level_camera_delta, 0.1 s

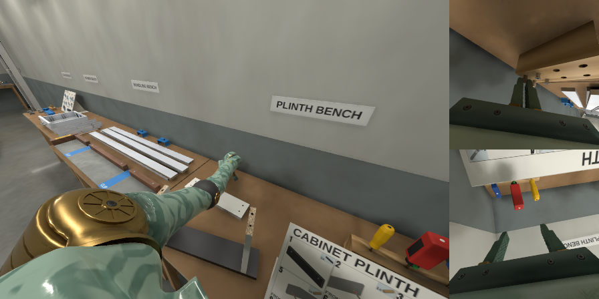R 487 274 77, 33 57 76, -91 -1 41, 66. L 8 561 745, -14 68 72, -98 0 -19, 6. Base. Head 49 31. Camera 627, 0 51 86, 100 0 0

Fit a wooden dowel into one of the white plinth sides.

R500500500 L500489500500500500494 B500500500
